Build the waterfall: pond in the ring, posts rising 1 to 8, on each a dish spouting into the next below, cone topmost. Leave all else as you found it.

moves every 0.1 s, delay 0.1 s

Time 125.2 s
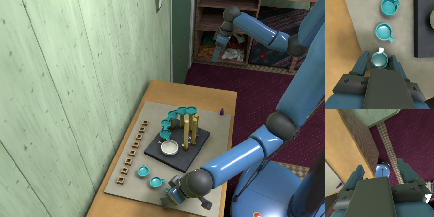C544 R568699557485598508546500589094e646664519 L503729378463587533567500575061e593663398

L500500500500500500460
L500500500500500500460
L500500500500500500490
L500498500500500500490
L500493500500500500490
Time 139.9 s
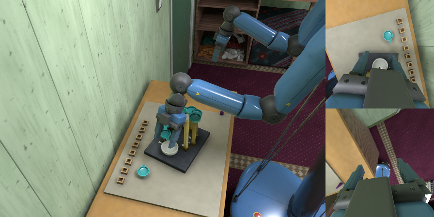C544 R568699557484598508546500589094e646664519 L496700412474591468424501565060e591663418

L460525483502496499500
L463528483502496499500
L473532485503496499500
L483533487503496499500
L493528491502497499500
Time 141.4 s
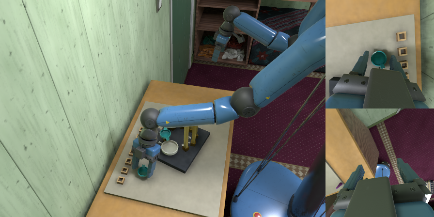C544 R568699557485598508546500589094e646664519 L477727400481594472417500556060e566651415

L501506500
L500502500
hold
hold
L500499500500500500460
L500500500500500500460
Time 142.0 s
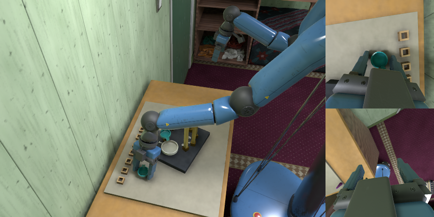C544 R568699557485598508546500589094e646664519 L477729400481594472417500556060e565650415

L500500500500500500460
L500499500500500500460
L500499500500500500490
L501500500500500500490
L501499500500500500490
L500493500
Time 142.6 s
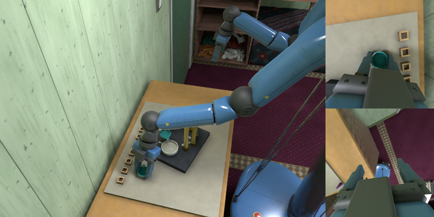C544 R568699557485598508546500589094e646664519 L477729400481594472417500556044e565650415

L500486500500501500500
L502476499500503500500
L506467498499506499500
L510459505497511499500
L514455513496515498500
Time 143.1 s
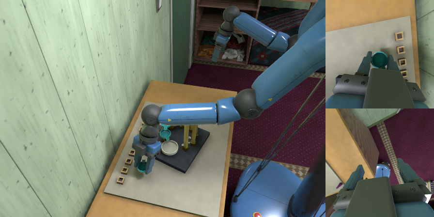C544 R567699557485599508546500589094e646664519 L478719400480594472420501560044e569653414

L518458523496516497500
L520463531495517497500
L522468535495517498500
L524470536495517498500
L528470533495517498500
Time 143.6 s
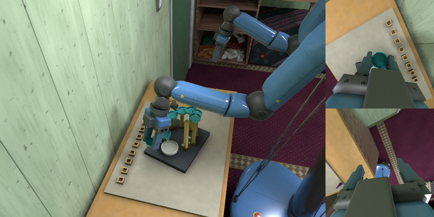C544 R568699557485598508546500589094e646664519 L488698414475593472441509581044e580659418

L532470528495517498500
L537471521495517498500
L541473515495517499500
L541477511494517499500
L538483508494517499500
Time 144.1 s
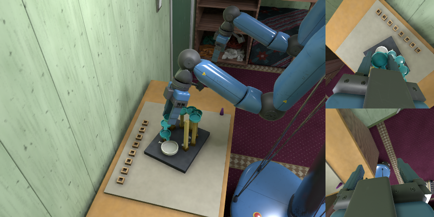C544 R568699557485599508546500589094e646664519 L505682428468591473470518594044e592663421

L529491505496514499500
L520499503497509500500
L510501501498505500500
hold
hold
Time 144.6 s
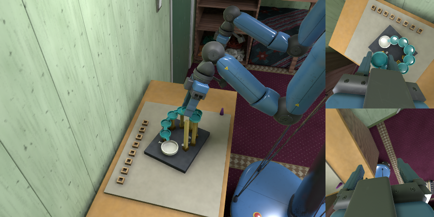C544 R568699557485598508546500589094e646664519 L519677431463589474491525596044e604666419

hold
hold
L500508498
L500514495
L499511494
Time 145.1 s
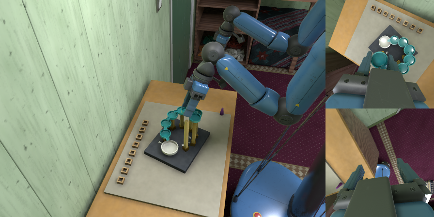C544 R568699557485598508546500589094e646664519 L519679431463589474492525596044e604666419

L499505494
L499503493
L499503493501500500500
L499503495507500499500
L500503498513500498500
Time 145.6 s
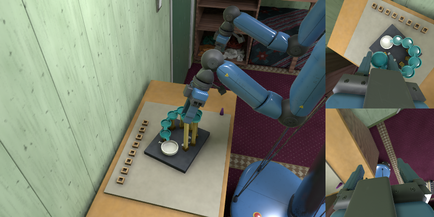C544 R568699557485598508546500589094e646664519 L519683427463589474492524597044e607666417

L500505501516500497500
L501506502516500497500
L501504501510500498500
hold
hold
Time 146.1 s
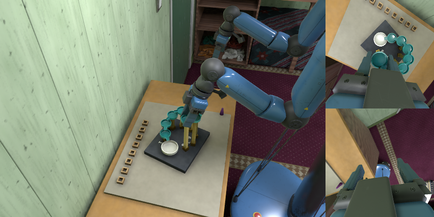C544 R568699557484598508546500589094e646664519 L519685427466594497492500600044e608667415

hold
L500502500500500500510
hold
hold
L500501500
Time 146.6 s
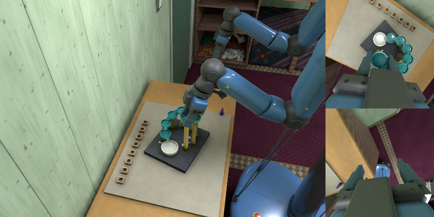C544 R568699557484598508546500589094e646664519 L519685427466594498492499600049e608667415

L500496500
L500489500
L506487501
L515490503500501501500
L527496505499501502479
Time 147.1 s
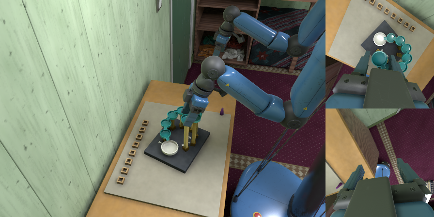C544 R568699557485598508546500589094e646664519 L519682427466594498492500600054e607667415

L539503508499500502500
L546508511500500502500
L547511512500500503500
L544514515500501503500
L542516519501501502500
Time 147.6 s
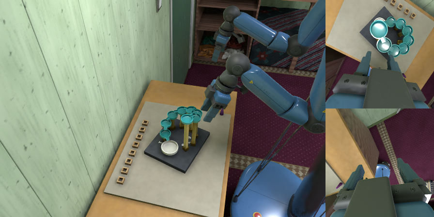C544 R568699557485598508546500589094e646664519 L540684433462592497493501600040e628666409

L538517524501501502500
L533517529
L528518535500500502500
L521518541500500502500
L516518544501501502500
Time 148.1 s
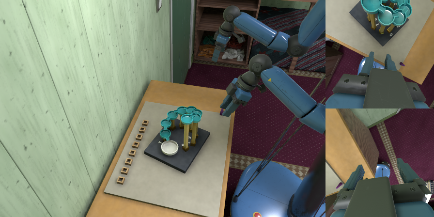C544 R568699557485598508546500589094e646664519 L559693448457590497494501600033e635663393

L511519546501501502500
L508521546500501502500
L506523544500501502500
L506526538501500502500
L505528531501500502500
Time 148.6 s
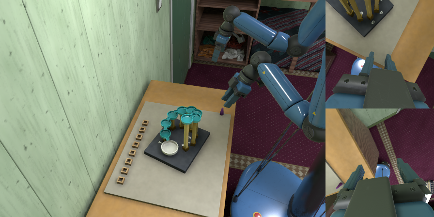C544 R568699557485598508546500589094e646664519 L564704472453588497495501600033e622666401

L504527521
L502522511500501501500
L501514505501501501500
L501506502
hold
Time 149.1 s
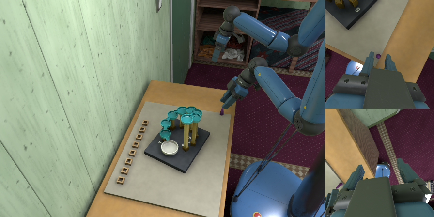C544 R568699557485598508546500589094e646664519 L566717483450587498495500600033e619667408

L500500499500500500500
hold
L500503500
L499509500
L499515500
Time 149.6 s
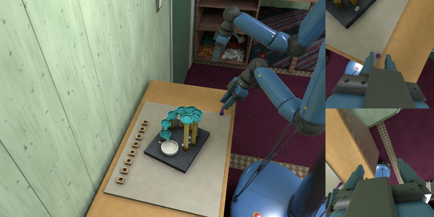C544 R568699557485598508546500589094e646664519 L566718482450587498495500600033e619667407

L499519499
L500517500
L500511500
L500506500
hold
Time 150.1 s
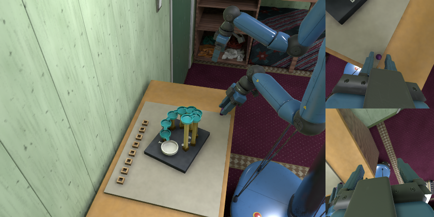C544 R568699557485598508546500589094e646664519 L565726482450587498495500600033e619667408

hold
L501499500500500500497
hold
hold
L500500499500500500497
L500500499500500500497
